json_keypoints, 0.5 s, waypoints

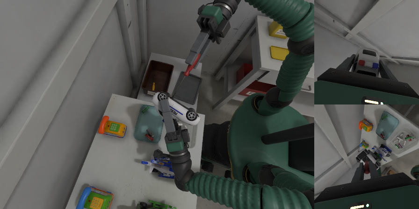R 536 0 381, 17 84 -52, -51 -37 -77, 19. L 567 132 316, 56 -73 40, 7 51 85, 79. Base. Camera 549 323 734, 10 -38 -92, -93 -36 5
{"right": {"points": [516.0, -100.3, 442.9, 546.2, 7.7, 395.8, 526.2, -6.9, 365.7]}, "left": {"points": [500.2, 219.6, 268.5, 570.2, 157.3, 358.3, 563.6, 106.5, 273.9]}, "base": [0.0, 0.0, 0.000]}

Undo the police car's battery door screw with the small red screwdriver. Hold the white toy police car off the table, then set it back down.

{"right": {"points": [514.0, -102.4, 443.6, 544.1, -2.0, 384.3, 524.4, -1.4, 378.9]}, "left": {"points": [500.0, 219.9, 268.9, 569.7, 155.1, 354.4, 563.7, 109.3, 278.5]}, "base": [0.0, -0.1, 0.000]}
